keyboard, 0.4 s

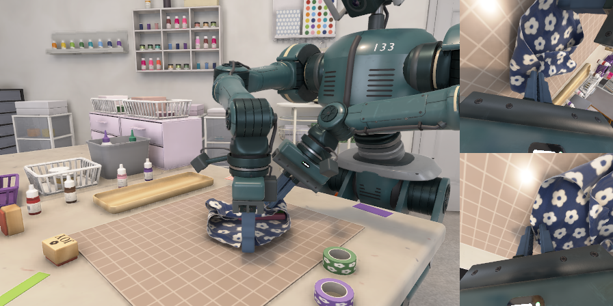R 30 255 479, 0 100 0, 8 0 100, 14. L 83 230 609, -61 79 5, -79 -61 6, 2. Base. Camera 271, 0 21 98, 100 1 0

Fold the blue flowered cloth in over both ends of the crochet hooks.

R> d1 w7 x10
